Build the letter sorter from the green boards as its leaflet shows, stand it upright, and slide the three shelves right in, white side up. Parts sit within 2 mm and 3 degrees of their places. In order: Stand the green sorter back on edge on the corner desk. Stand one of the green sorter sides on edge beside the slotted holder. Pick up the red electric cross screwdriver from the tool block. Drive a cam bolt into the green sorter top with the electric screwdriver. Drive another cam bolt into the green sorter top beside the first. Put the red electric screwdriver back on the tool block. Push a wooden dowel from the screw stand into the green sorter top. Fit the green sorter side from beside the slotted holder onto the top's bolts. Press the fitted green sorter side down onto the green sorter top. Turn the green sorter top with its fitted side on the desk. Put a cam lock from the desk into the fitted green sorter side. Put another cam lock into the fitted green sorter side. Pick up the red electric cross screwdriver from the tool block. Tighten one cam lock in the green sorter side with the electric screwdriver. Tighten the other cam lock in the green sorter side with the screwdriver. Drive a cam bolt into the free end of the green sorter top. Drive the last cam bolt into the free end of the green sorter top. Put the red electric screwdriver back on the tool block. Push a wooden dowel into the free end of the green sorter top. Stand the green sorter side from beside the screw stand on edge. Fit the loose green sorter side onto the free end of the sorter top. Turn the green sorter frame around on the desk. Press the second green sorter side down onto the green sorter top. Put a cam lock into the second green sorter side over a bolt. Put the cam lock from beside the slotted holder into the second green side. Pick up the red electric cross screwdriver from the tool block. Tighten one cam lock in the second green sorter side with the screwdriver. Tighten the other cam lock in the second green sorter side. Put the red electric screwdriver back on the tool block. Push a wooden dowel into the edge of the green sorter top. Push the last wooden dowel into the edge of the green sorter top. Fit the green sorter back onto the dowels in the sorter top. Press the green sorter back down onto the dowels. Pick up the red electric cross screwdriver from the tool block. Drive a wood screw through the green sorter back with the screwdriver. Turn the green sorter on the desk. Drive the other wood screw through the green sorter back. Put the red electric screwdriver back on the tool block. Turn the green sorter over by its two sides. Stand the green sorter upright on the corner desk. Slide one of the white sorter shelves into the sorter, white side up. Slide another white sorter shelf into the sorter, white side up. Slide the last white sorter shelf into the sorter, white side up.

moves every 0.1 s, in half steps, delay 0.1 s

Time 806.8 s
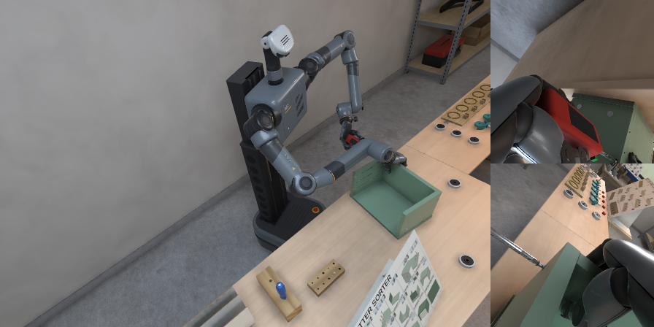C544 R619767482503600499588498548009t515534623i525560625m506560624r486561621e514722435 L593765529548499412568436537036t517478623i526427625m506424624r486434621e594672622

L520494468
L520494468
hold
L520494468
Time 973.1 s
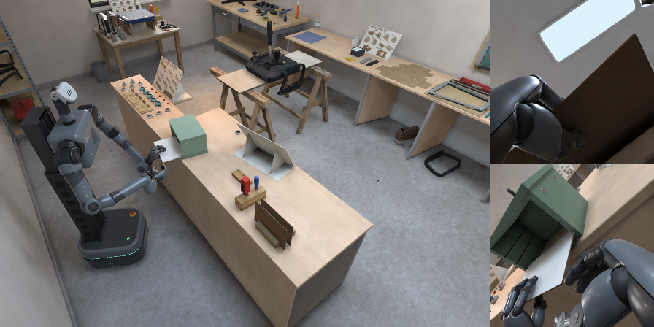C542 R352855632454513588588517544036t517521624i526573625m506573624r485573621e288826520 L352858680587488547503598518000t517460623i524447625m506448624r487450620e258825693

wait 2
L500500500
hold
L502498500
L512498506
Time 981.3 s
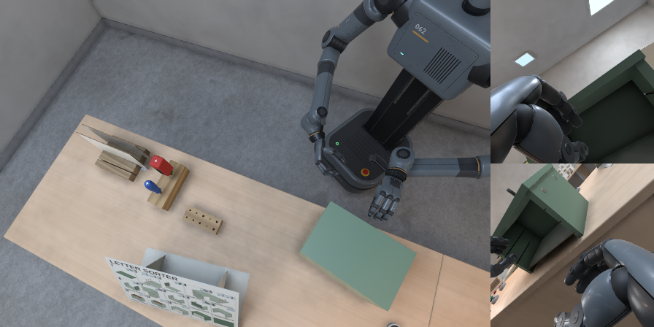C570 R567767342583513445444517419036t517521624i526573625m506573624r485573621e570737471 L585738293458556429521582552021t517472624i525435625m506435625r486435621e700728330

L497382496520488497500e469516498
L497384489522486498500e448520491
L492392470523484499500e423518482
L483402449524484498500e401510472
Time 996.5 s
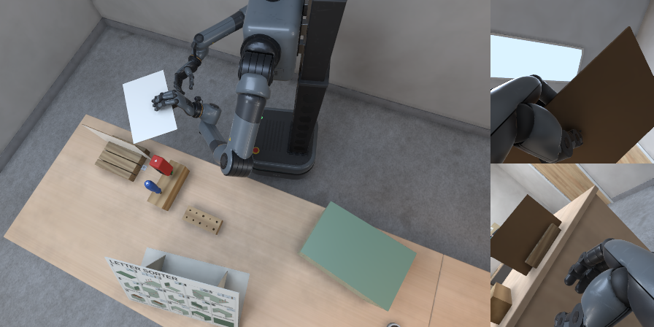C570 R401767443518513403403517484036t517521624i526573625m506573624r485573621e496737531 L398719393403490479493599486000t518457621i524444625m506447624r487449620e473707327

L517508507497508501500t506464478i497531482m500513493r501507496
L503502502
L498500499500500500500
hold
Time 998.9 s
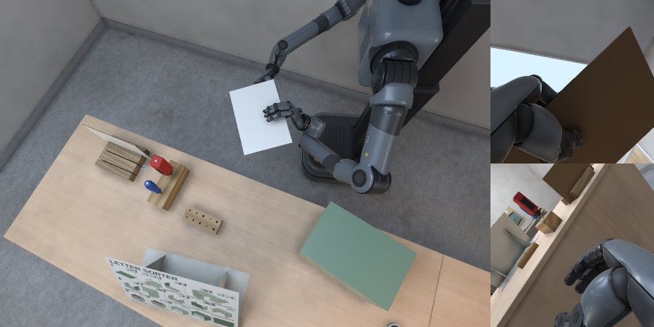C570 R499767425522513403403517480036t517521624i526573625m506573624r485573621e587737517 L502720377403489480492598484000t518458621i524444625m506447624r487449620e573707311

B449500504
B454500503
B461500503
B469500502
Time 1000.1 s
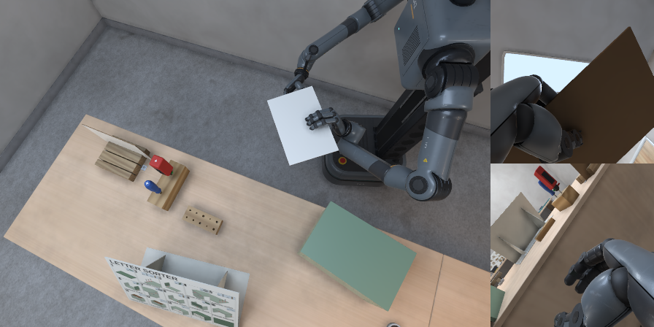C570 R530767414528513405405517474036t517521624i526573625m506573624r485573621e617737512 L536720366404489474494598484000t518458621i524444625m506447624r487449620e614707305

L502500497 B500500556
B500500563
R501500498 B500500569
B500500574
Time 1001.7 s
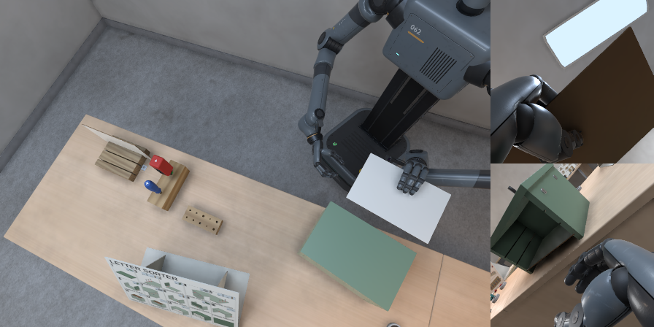C570 R566767340584513448446517418036t517521624i526573625m506573624r485573621e565737470 L602720307445489417506598484000t518458622i524445625m506447624r487449620e701706314

hold
L499500502
hold
hold
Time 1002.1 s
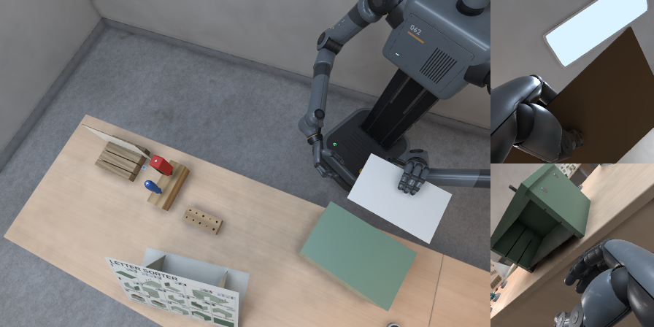C570 R566767340584513448446517417036t517521624i526573625m506573624r485573621e565737469 L602720307446489417506598484000t518458622i524445625m506447624r487449620e702707314

hold
R499494502 L497516501
R501486503 L495536502
R501480503500502500500 L495558502500502500500
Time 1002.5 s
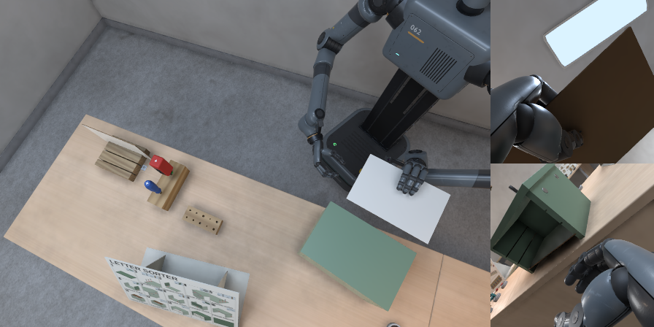C570 R566766340584513448446517417036t517521624i526573625m506573624r485573621e565737469 L601723307446489417506598483000t518458622i524445625m506447624r487449620e702708315

R501474503 L493576501
R501470503499502502500 L490592501500502500500t505465480i497532480
R501468503 L487600502
R500470504498502499500 L489592503501502498500
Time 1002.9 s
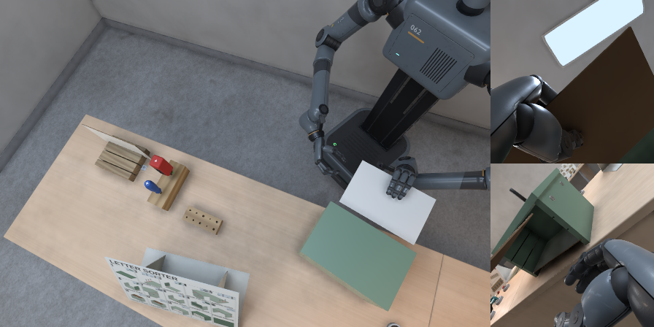C570 R566760341583514447445516418036t517521624i526573625m506573624r485573621e564736472 L599741307444489418505598483000t517458622i524445625m506447624r487449620e697717319

R501474503498502499500 L492578502501502498500
R501482503 L493558501
R502488501 L496536500
L497516501
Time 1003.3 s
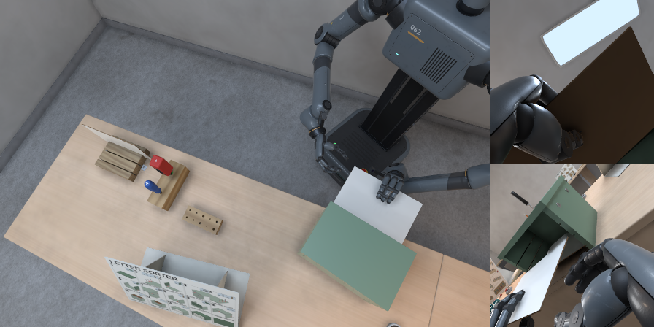C570 R566755341583513446444516419036t517521624i526573625m506573624r485573621e562735474 L597757308444489418505598483000t517458622i524445625m506447624r487449620e689727325

L499504502
hold
hold
hold
L498502495497502501500
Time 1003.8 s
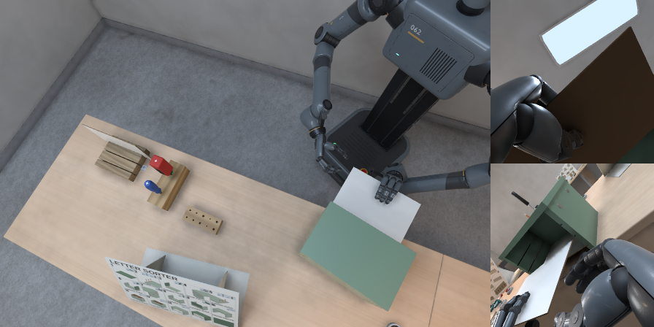C570 R566755341583513446444516419036t517521624i526573625m506573624r485573621e562735474 L597757308444489418506598483000t517458622i524445625m506447624r487449620e689728326

L496504491496504500500
L496504491493506501500
L496504491493506501500
L494504490495504502500
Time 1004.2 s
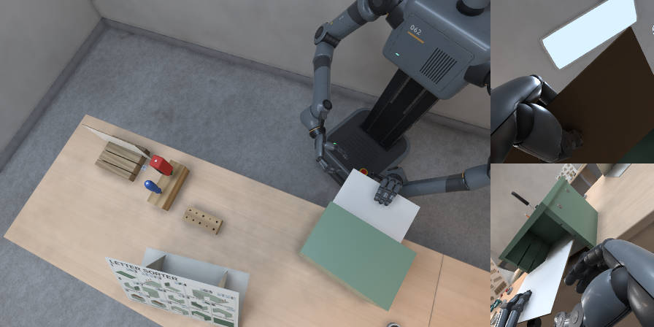C570 R566755341583513446444516419036t517521624i526573625m506573624r485573621e562735474 L596758306441485421505598478000t517458622i524445625m506447624r487449620e687728325

L496502491495504502500
L498500495
hold
L500500500
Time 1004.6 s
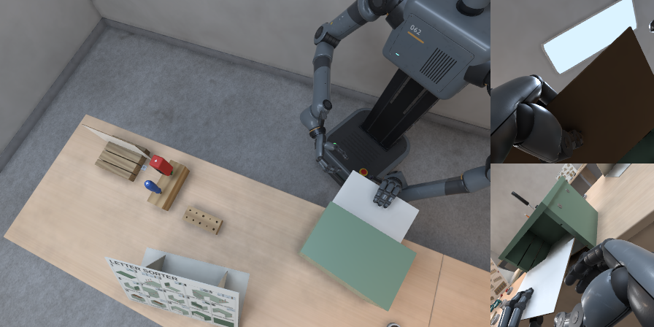C570 R566755341583513446444516419036t517521624i526573625m506573624r485573621e562735474 L596759305439483422504597476000t517458622i524445625m506447624r487449620e686728324

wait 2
L497498498
L495498497
L496500495
L498500495
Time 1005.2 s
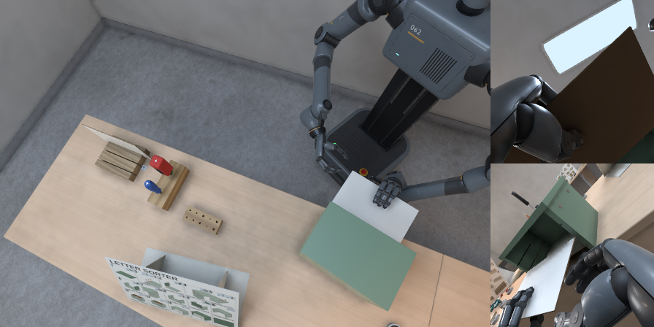C570 R566755341583513446444516419036t517521624i526573625m506573624r485573621e562735474 L595759304439483422504597476000t517458622i524445625m506447624r487449620e685728324

L501500494
L504500493i497533479
hold
hold
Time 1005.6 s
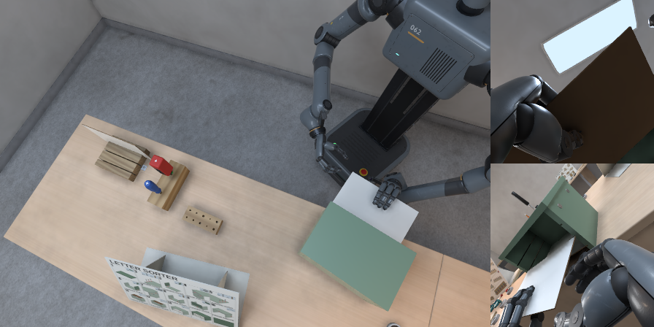C570 R566755341583513446444516419036t517521624i526573625m506573624r485573621e562735474 L595759303439483422504597476000t517458622i524445625m506447624r487449620e685728324

hold
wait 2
L505498507
L508498514
L510500515
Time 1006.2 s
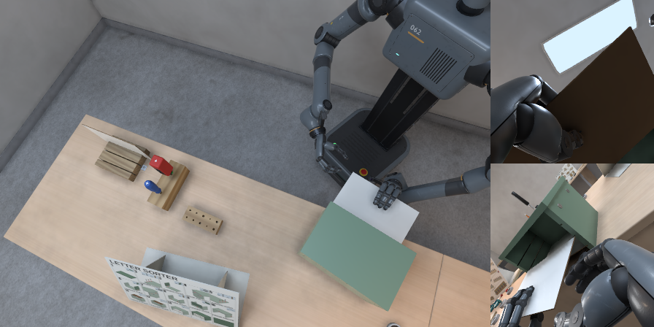C570 R566755341583513446444516419036t517521624i526573625m506573624r485573621e562735474 L596759304439483422504597476000t517458622i524445625m506447624r487449620e686727324

L510500515
hold
hold
L500498500
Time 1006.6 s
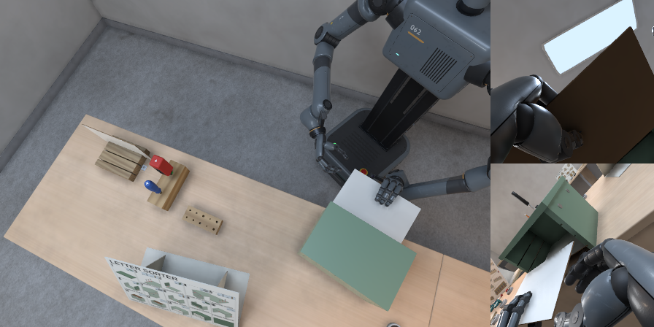C570 R566755341583513446444516419036t517521624i526573625m506573624r485573621e562735474 L598759306439483422504597476000t517458622i524445625m506447624r487449620e687727324

hold
hold
L490498501
L481498501502500501500
L486498501
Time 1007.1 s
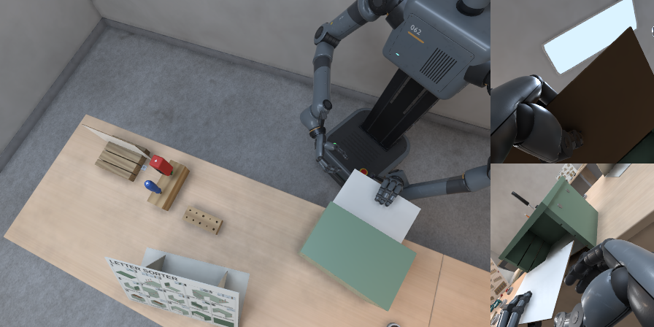C570 R566755341583513446444516419036t517521624i526573625m506573624r485573621e562735474 L597759306439483422504597476000t517458622i524445625m506447624r487449620e687728324

hold
hold
hold
hold
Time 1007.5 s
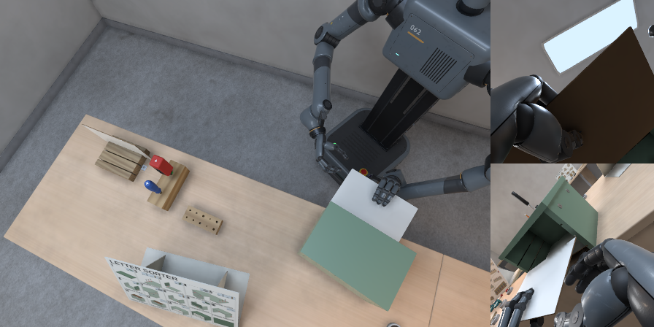C570 R566755341583513446444516419036t517521624i526573625m506573624r485573621e562735474 L595758306439484422503597477000t517458622i524445625m506447624r487449620e686728325

L502500497
L506500494
L504500493
L499498493
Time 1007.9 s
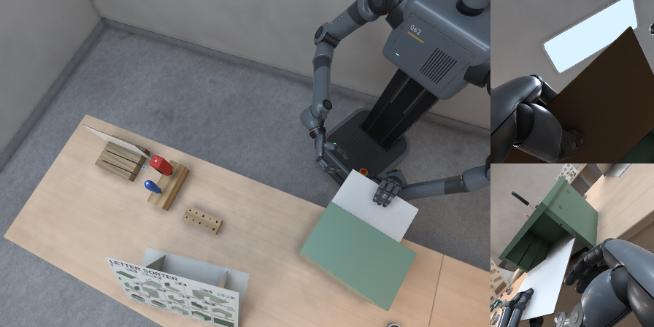C570 R566755341583513446444516419036t517521624i526573625m506573624r485573621e562735474 L596759305439484422503597477000t517458622i524445625m506447624r487449620e686728324

L496498491
L496500491
L499500490
L502498492
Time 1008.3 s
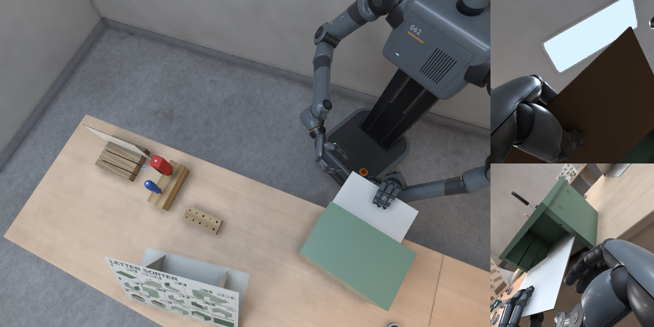C570 R566755341583513446444516419036t517521624i526573625m506573624r485573621e562735474 L595759303439484422503597477000t517458622i524445625m506447624r487449620e686728324

hold
hold
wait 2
L498500499500498500500
hold
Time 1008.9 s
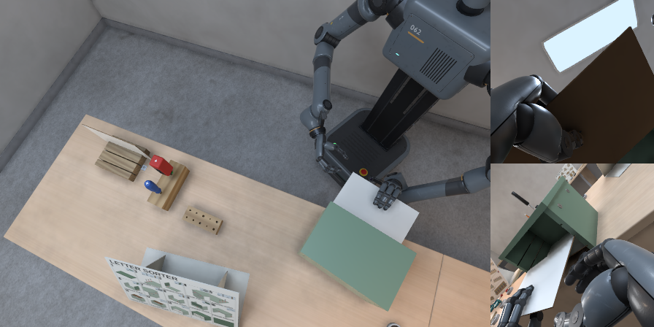C570 R566755341583513446444516419036t517521624i526573625m506573624r485573621e562735474 L595758302440484422504597477000t517458622i524445625m506447624r487449620e686727324

L498498499
L498498499
L498500499498498499500
L498500499
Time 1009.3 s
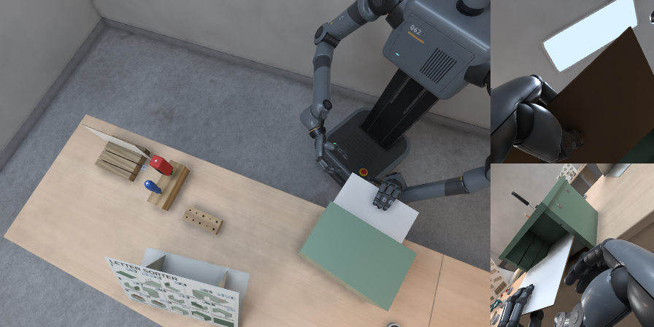C570 R566755341583513446444516419036t517521624i526573625m506573624r485573621e562735474 L595758302440484421504597477000t517458622i524445625m506447624r487449620e685728324

hold
L498500499
hold
L498500499
L498500499
L498498499500498500500
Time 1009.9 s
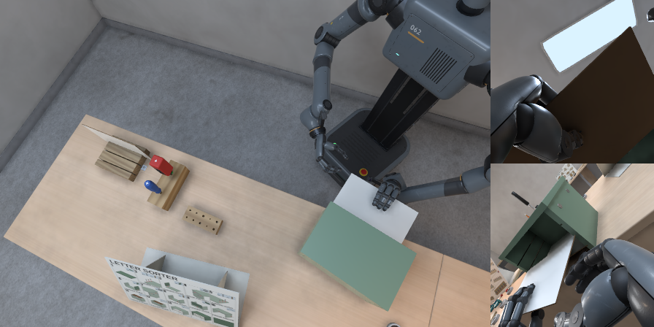C570 R566755341583513446444516419036t517521624i526573625m506573624r485573621e562735474 L594759302441484421504597477000t517458622i524445625m506447624r487450620e685728324

L498498499
hold
L498498499499500502500
hold
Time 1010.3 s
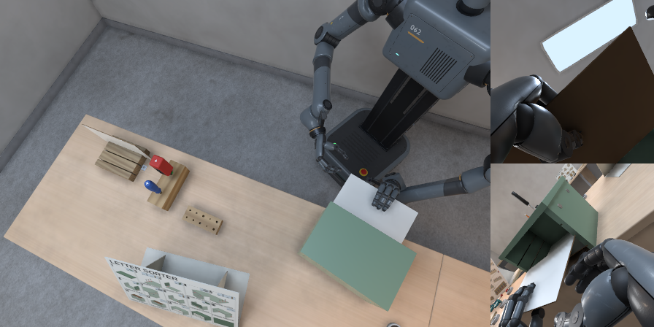C570 R566755341583513446444516419036t517521624i526573625m506573624r485573621e562735474 L594758302441484421505597477000t517458622i524445625m506447624r487449620e685728324

L498498499
L498500499
hold
L498500499
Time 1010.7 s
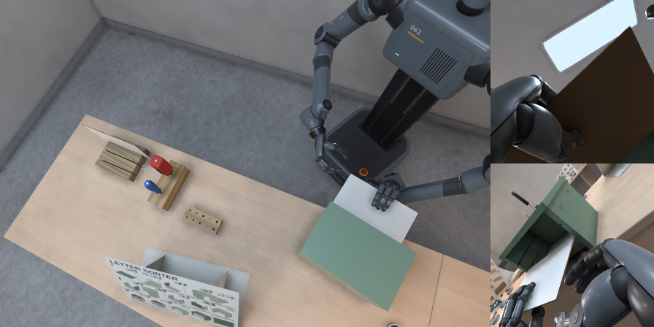C570 R566755341583513446444516419036t517521624i526573625m506573624r485573621e562735474 L594758301441483421504597476000t517458622i524445625m506447624r487449620e684728324

hold
hold
hold
L504498500500502500500
L508498502500504500500
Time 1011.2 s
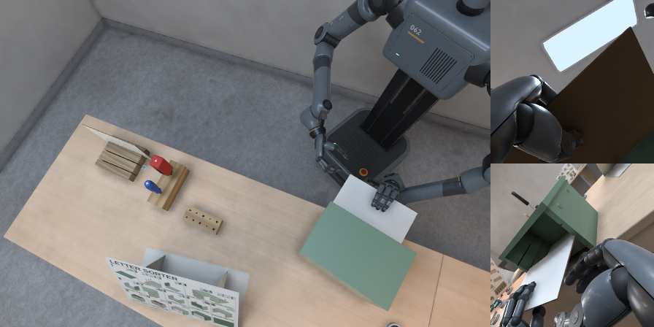C570 R566755341583513446444516419036t517521624i526573625m506573624r485573621e562735474 L594758301441483421504597477000t517458622i524445625m506447624r487449620e684728324

L510500503
L510500503500502500500
hold
hold
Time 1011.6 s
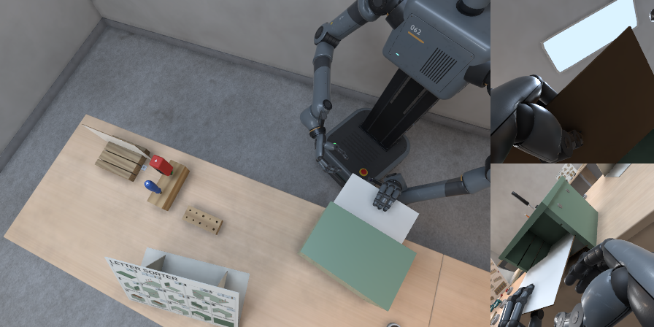C570 R566755341583513446444516419036t517521624i526573625m506573624r485573621e562735474 L595758302439484422504597477000t517458622i524445625m506447624r487449620e686727323

hold
L499500502
L501500503500498500500
L501498503
L499498502498498499500
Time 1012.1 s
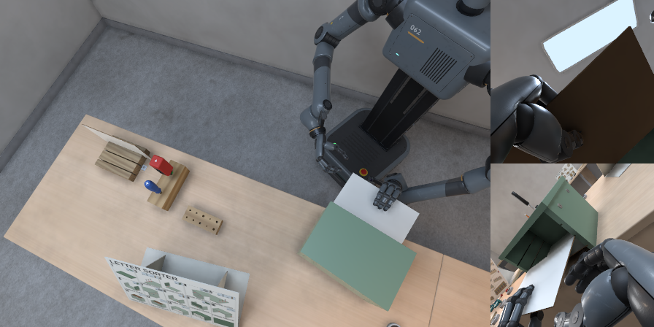C570 R566755341583513446444516419036t517521624i526573625m506573624r485573621e562735474 L595759302440484422504597477000t517458622i524445625m506447624r487449620e686727324

L497500501
L497500501499498502500
hold
L498498499
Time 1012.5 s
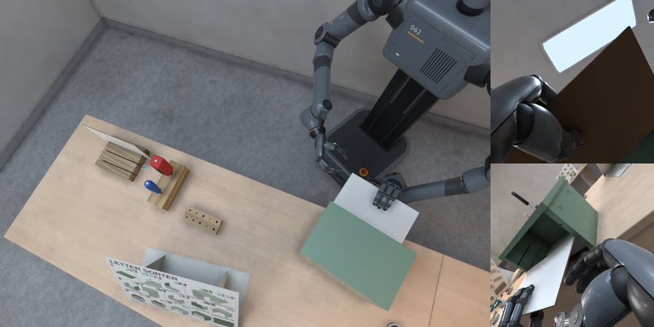C570 R566755341583513446444516419036t517521624i526573625m506573624r485573621e562735474 L595759302441483421504597476000t517458622i524445625m506447624r487450620e685728324

L498498499502500501500
L498498499
L498498499
L498498499
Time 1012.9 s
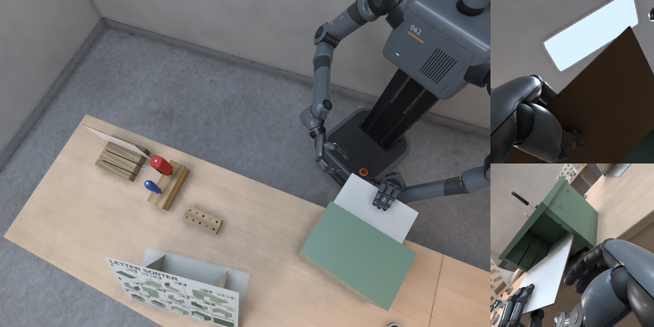C570 R566755341583513446444516419036t517521624i526573625m506573624r485573621e562735474 L595758302441484421504597477000t517458622i524445625m506447624r487450620e685728324

L498498499500498500500
L498500499
hold
L498500499
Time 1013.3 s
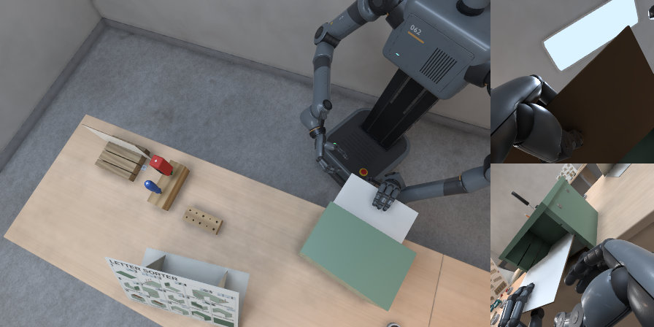C570 R566755341583513446444516419036t517521624i526573625m506573624r485573621e562735474 L594758302442484420504597477000t517458622i524445625m506447624r487450620e685728324

L498500499498500499500
hold
L498500499
hold
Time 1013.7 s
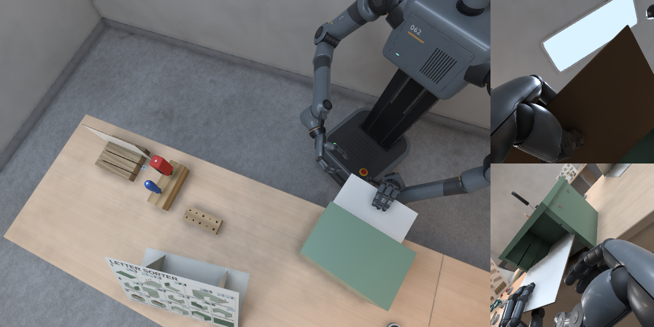C570 R566755341583513446444516419036t517521624i526573625m506573624r485573621e562735474 L594758301442484420504597477000t517458622i524445625m506447624r487450620e685728324

L498500499
L499500497
L499498497500498500500
L498498499
hold
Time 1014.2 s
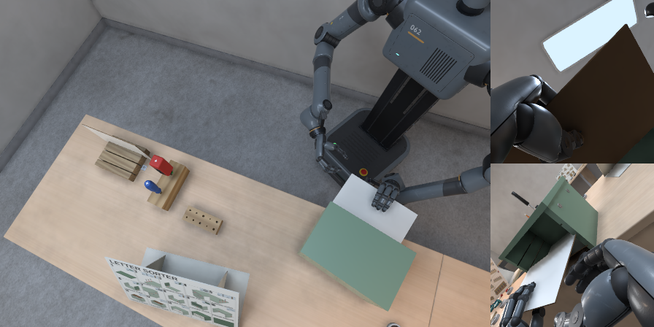C570 R566755341583513446444516419036t517521624i526573625m506573624r485573621e562735474 L594758301442484420505597477000t517458622i524445625m506447624r487450620e684728324

hold
hold
L501498503
L503498506
L504500509499498502500
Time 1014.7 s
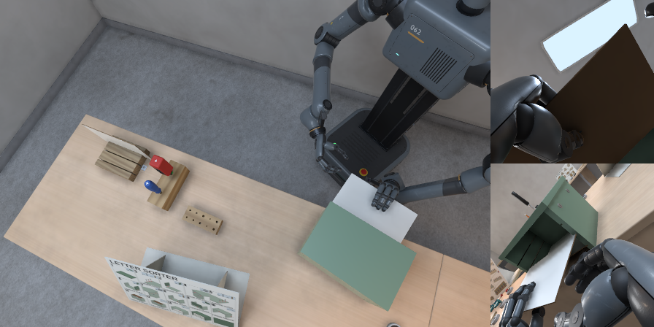C570 R566755341583513446444516419036t517521624i526573625m506573624r485573621e562735474 L594758302442484420505597477000t517458622i524445625m506447624r487450620e685728324

L504500509
L504498505500498500500
L506498501
hold
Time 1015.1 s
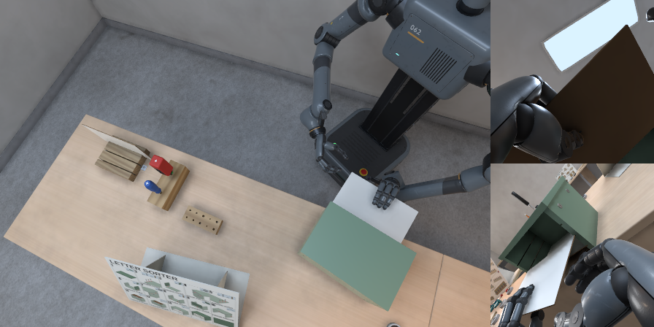C570 R566755341583513446444516419036t517521624i526573625m506573624r485573621e562735474 L595758303443483419505597477000t517458622i524445625m506447624r487450619e685729325

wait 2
L500500500
L501498498
L501498498501502503500
L501498498
hold
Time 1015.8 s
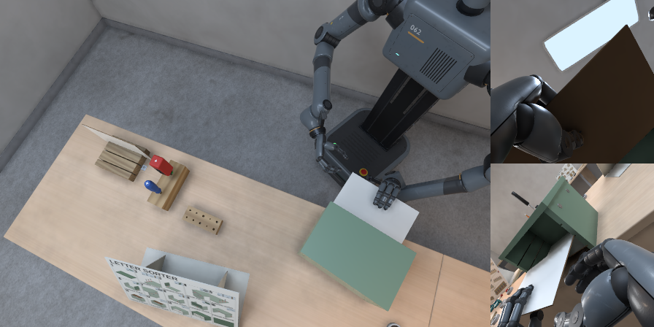C570 R566755341583513446444516419036t517521624i526573625m506573624r485573621e562735474 L595758302443483420503597477000t517458622i524445625m506447624r487450619e685728325

hold
L498500499
hold
L498500499499498497500
hold
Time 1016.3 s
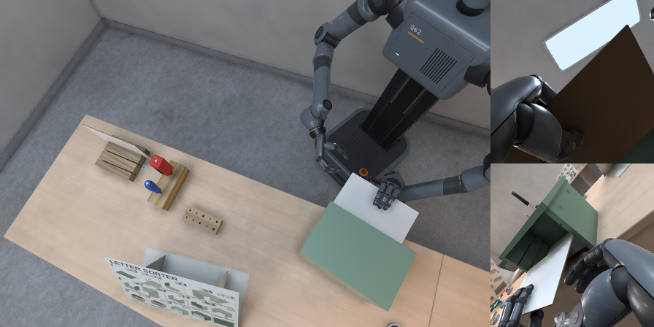C570 R566755341583513446444516419036t517521624i526573625m506573624r485573621e562735474 L595758302443483420504597477000t517458622i524445625m506447624r487450619e685728325

L500502500
L498502499
L498500499498500499500
L498500499
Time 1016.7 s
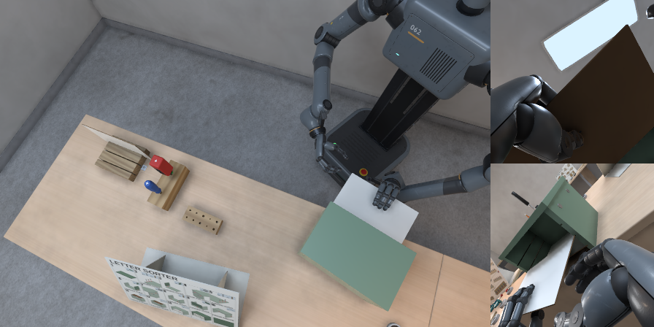C570 R566755341583513446444516419036t517521624i526573625m506573624r485573621e562735474 L595758302443484419505597477000t517458622i524445625m506447624r487450619e685729325

L498500499
L498498499
L499498497501498503500
hold
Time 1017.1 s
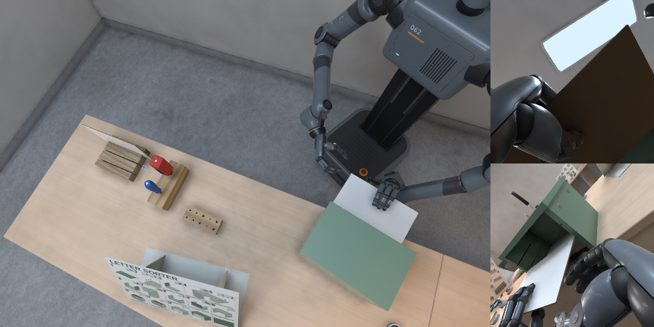C570 R566755341583513446444516419036t517521624i526573625m506573624r485573621e562735474 L594758302444483419505597477000t517458622i524445625m506447624r487450619e684729325

L500498500
L500496500
L498498499502500501500
hold
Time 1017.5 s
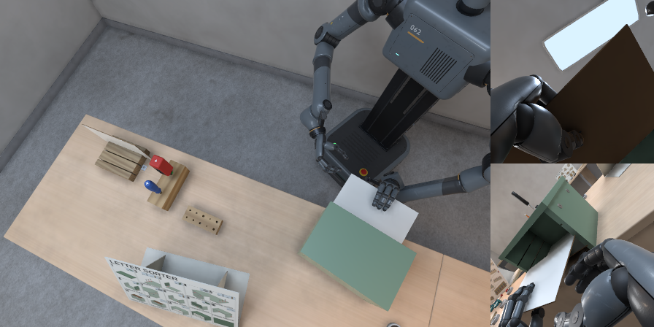C570 R566755341583513446444516419036t517521624i526573625m506573624r485573621e562735474 L594758301444483419504597477000t517459622i524445625m506447624r487449620e684729325

L498500499
hold
L498500499498500499500
hold
